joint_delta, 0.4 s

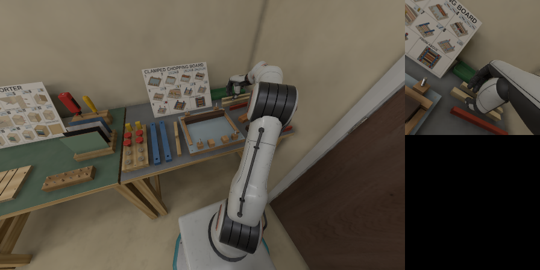R joints 36 31 76 32 48 -77, 743 -338 95, 20 1 -98, 98 3 20, 26, tips 22 44 176, 33 92 177, 9 90 177, -14 57 93, -30 55 84. Torso joints 369. Base. Head -19 47. Camera 17 129 595, 65 -22 -73, -33 -94 0

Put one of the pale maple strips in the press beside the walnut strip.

R533641286428596509502t499498500i501499500m500502501r500501500l500501500 B500500500
